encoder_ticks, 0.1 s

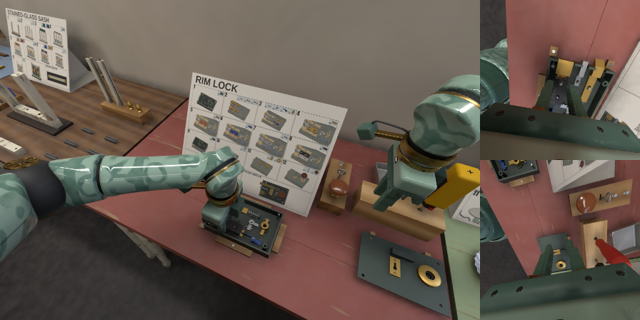R joints 109 66 -105 125 -121 99 -37, 405 -284 183, 1 1 -100, 91 -42 0, 28. L joints 75 19 -91 98 -146 102 -66, 428 37 37, 0 0 -100, 90 -43 0, 28. Torso joints 291. Base. Head 0 48. Camera 164 0 565, 67 0 -74, 0 -100 0
3286,2797,854,3472,675,3169,1629,28,2904,2262,1007,3165,391,3206,1296,28,291,0,0,2048,2048,2594

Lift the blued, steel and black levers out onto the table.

3286,2797,854,3472,676,3169,1629,28,2894,2259,1003,3153,386,3193,1295,28,291,0,0,2048,2048,2594
